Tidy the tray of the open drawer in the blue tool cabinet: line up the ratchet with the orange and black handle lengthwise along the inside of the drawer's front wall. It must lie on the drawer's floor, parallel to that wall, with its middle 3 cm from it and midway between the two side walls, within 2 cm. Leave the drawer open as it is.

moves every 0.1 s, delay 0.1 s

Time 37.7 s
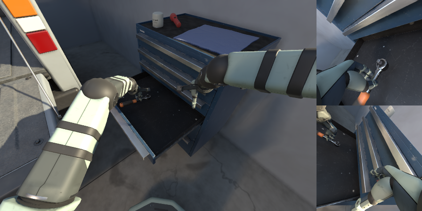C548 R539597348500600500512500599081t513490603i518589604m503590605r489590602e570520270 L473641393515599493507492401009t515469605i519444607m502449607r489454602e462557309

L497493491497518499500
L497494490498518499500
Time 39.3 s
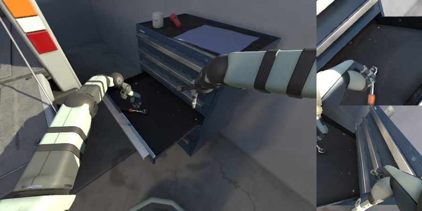C548 R539597348501600500512500599081t513490603i518589604m503590605r489590602e570520270 L467641375491596472416478451000t512460602i518453605m503458603r489454602e442574312

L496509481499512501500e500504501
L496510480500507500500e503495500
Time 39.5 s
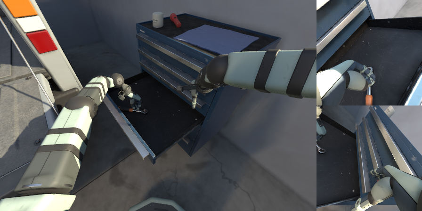C548 R539597348501600500512500599081t513490603i518589604m503590605r489590602e570520270 L466642372486595472411476462000t512460602i518453605m503458603r489454602e442576312

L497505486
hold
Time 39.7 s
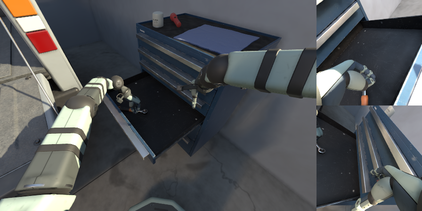C548 R539596348501600500512500599081t513490603i518589604m503590605r489590602e570520270 L465644368484595473409476467000t512460602i518453605m503458603r489454602e442575312

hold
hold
